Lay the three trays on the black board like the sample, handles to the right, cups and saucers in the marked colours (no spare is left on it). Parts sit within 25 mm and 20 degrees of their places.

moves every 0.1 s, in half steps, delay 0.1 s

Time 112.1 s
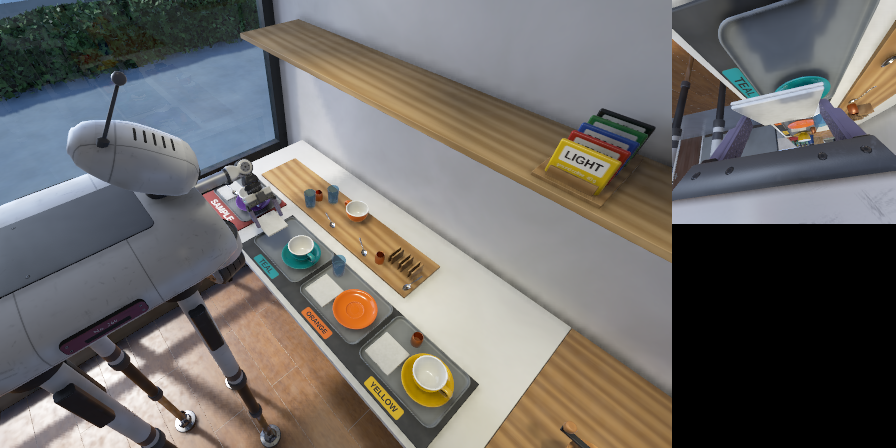C546 R436745490541577451576502565094e346700456

hold
R501528501
R504560504
R506582505
R505590507
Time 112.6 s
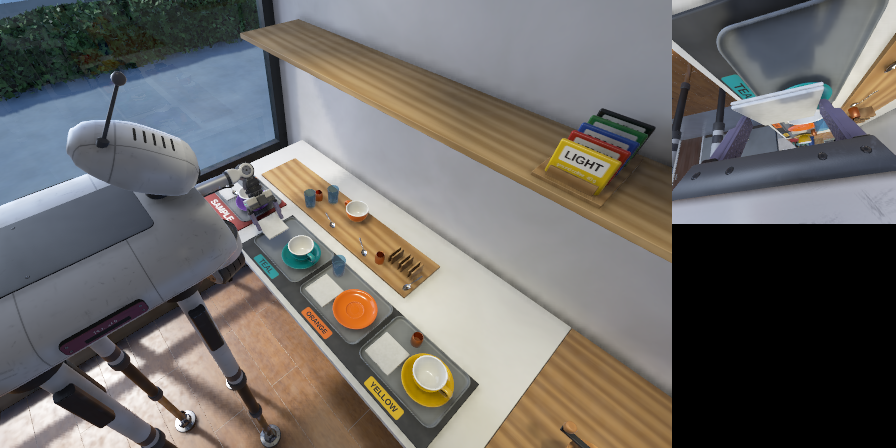C546 R436751490541577450576502565094e347703456

R503584503
R501570501
R501550501
R501532501
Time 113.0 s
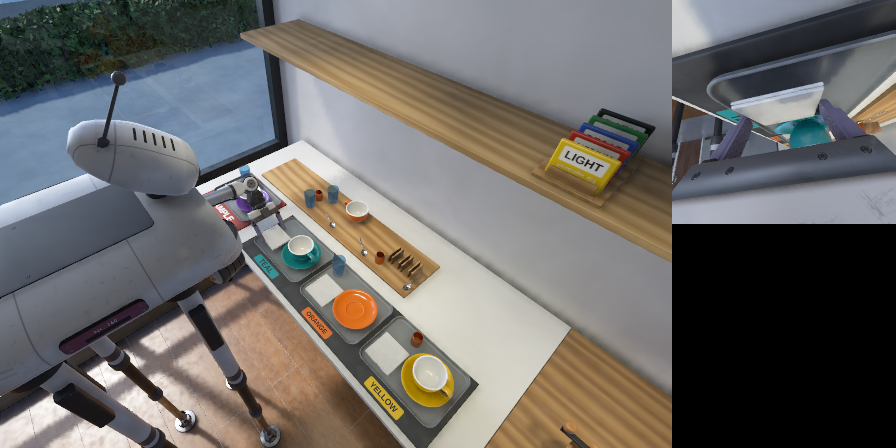C546 R437771491541577450576502565094e349713457

R500516500
hold
hold
R500500500
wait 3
R500500500500500500516
hold
hold
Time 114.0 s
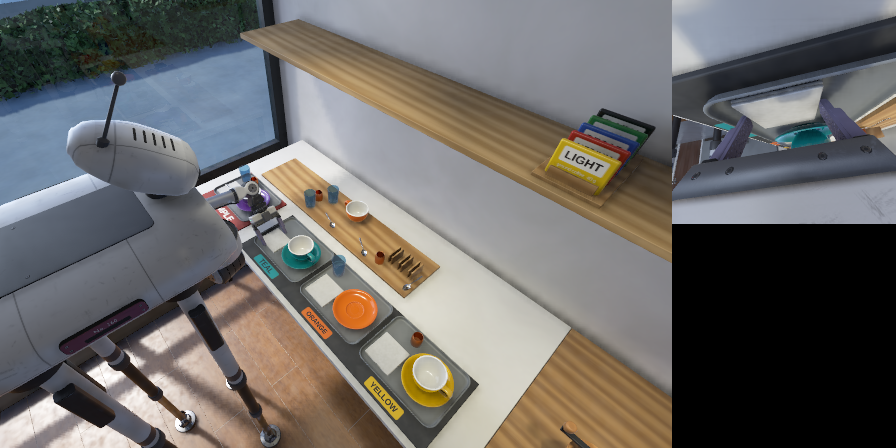C546 R437773491541577450576501565094e349714457

hold
hold
hold
R504492501
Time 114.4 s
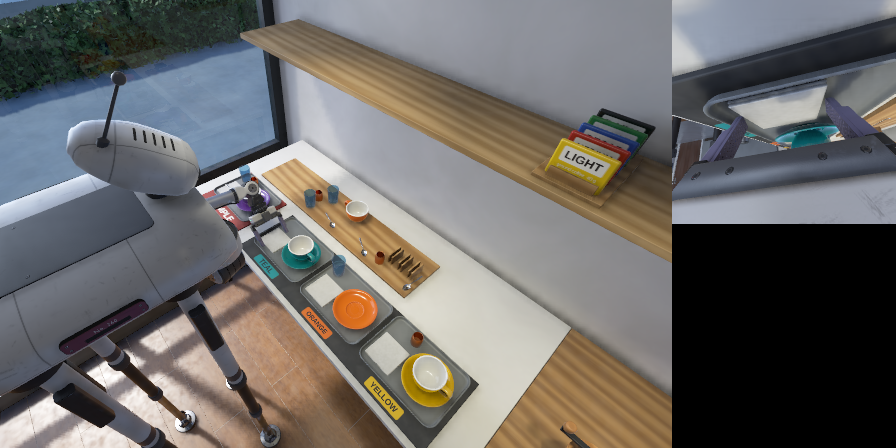C546 R437773491541577450576501565110e349714457

R512472505503498503500
R529458510507496507500
R557460521512494511500
R583466530513492512500
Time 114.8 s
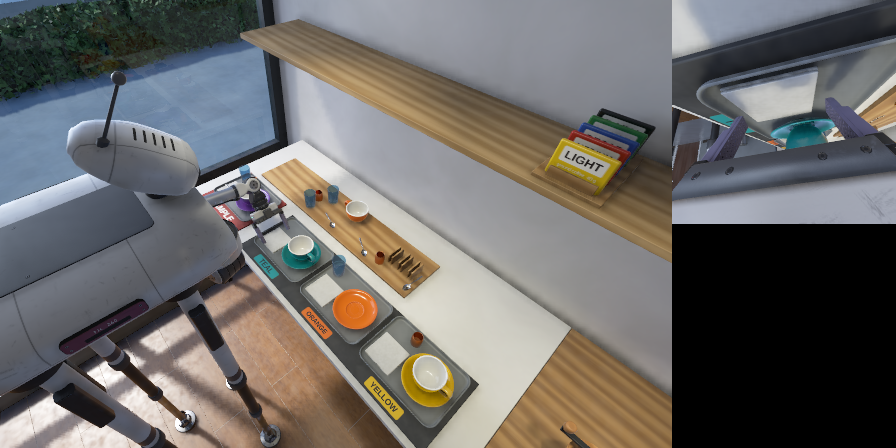C546 R441767493539580454575502566110e352709461

R591472536515490513500
R596474537515490513500
R596476537516490515500
R596478537515492516500
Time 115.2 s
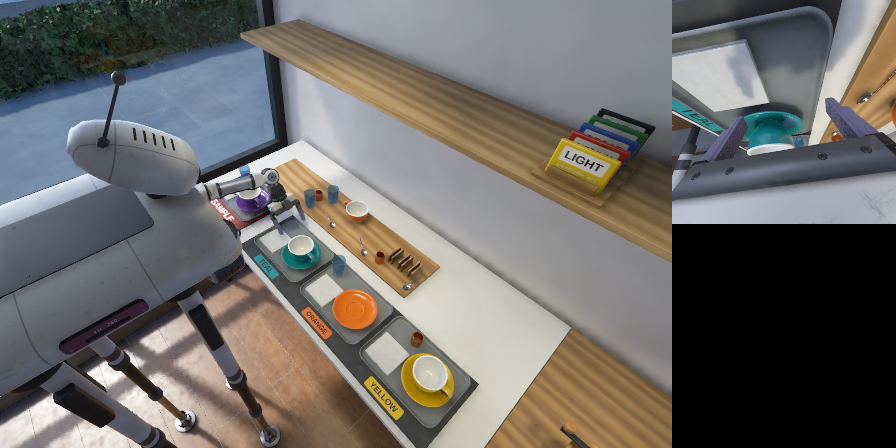C546 R461761501533588466570502571110e367700475

R596480537515490516500
R596482537515490513500
R594480535515490513500
R593480537515490516500
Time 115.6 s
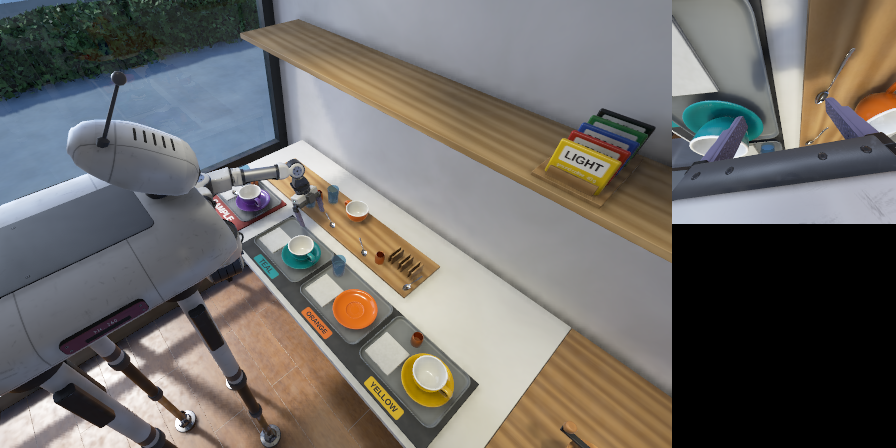C546 R482757509524595478565501576110e388692487

R593482537515490516500
R596482537515492516500
R594484535512492516500
R594486535512490516500
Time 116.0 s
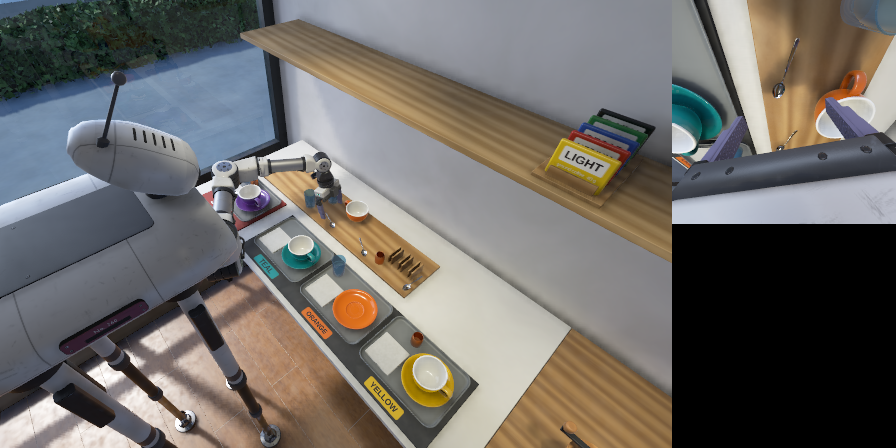C546 R502752517513599490559500580110e414685491

R591492536512490516500
R583496530511492515500
R562508523509494514500
R539514516508496509500
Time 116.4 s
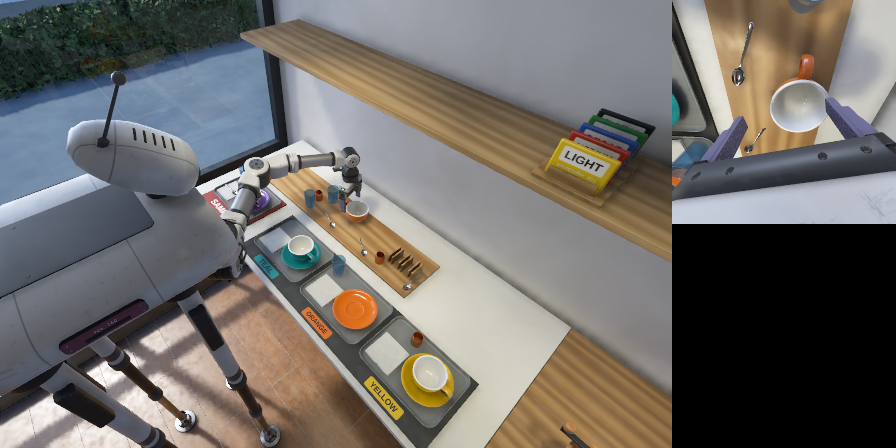C546 R521750524502600498554501584110e439684489

R517512507
hold
R499500501
hold
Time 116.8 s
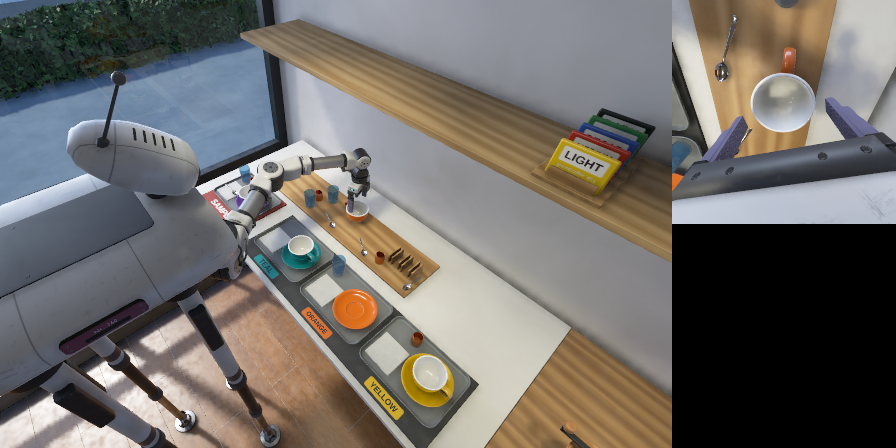C546 R525752526499600501553500585110e443685488

hold
R501530499
R501558496
R501562496
R500548497
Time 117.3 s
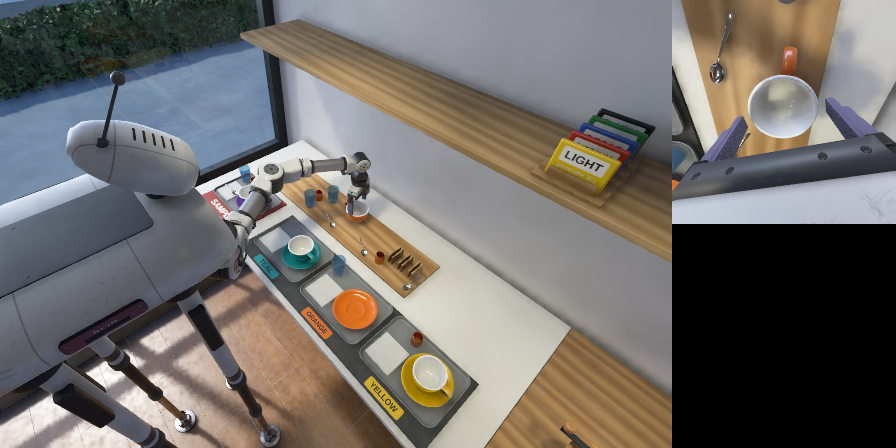C546 R525760525499600501553500585110e444689488

R500524500
R500508500
hold
hold
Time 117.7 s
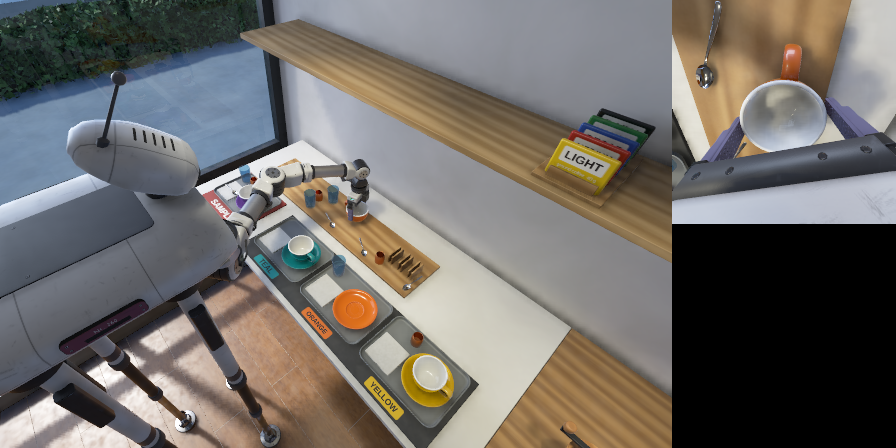C546 R525764525499600501553500585110e444691488

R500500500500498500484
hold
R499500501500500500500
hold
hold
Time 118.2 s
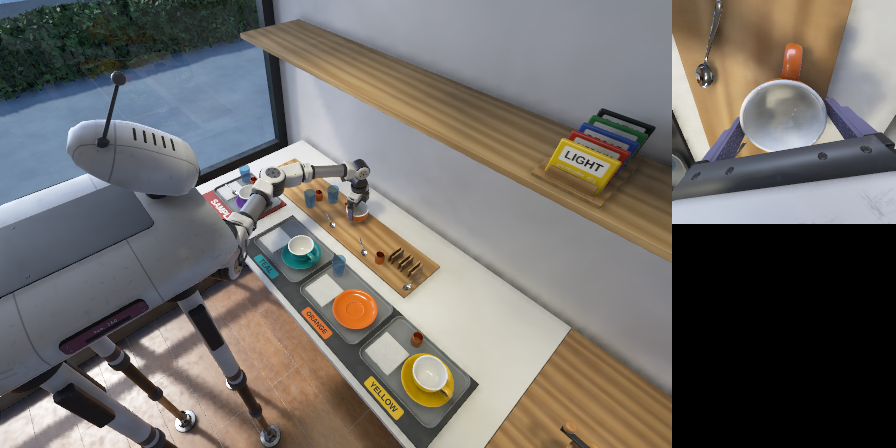C546 R525764525499600501552500585102e444691488

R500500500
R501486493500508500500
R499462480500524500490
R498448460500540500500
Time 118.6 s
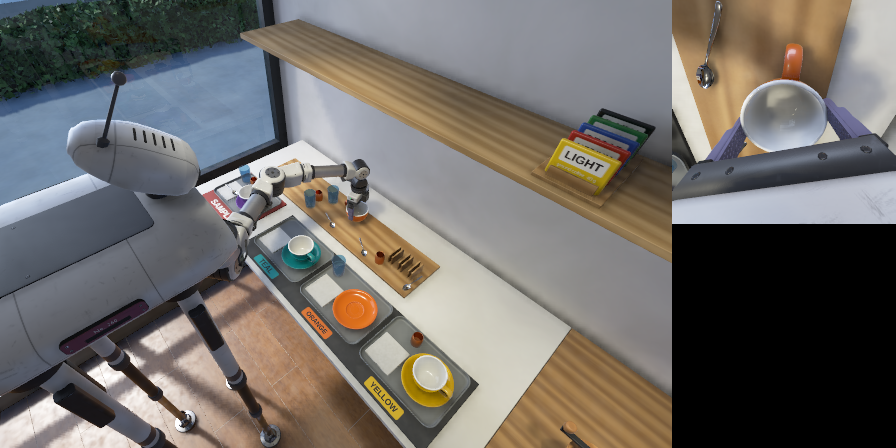C546 R525763524499600501556500583101e442689488

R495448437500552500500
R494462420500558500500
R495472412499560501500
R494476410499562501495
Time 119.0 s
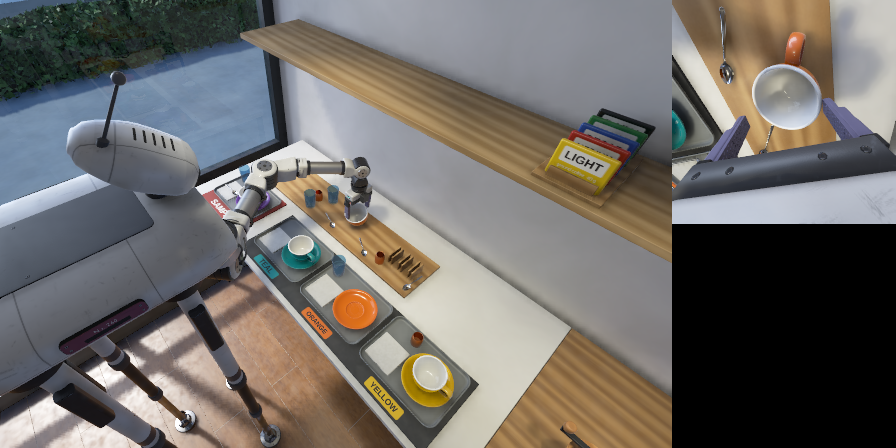C546 R524753510499600502584500555092e436682489

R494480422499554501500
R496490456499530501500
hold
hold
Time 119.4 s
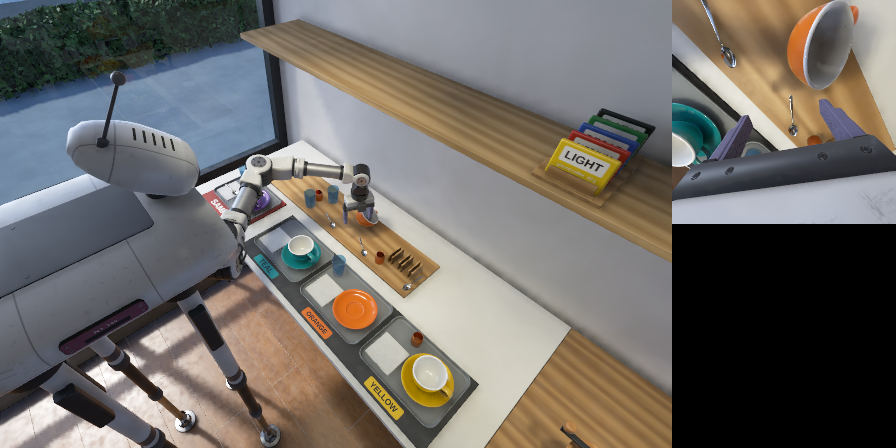C546 R523750497498600502597501526094e434680489

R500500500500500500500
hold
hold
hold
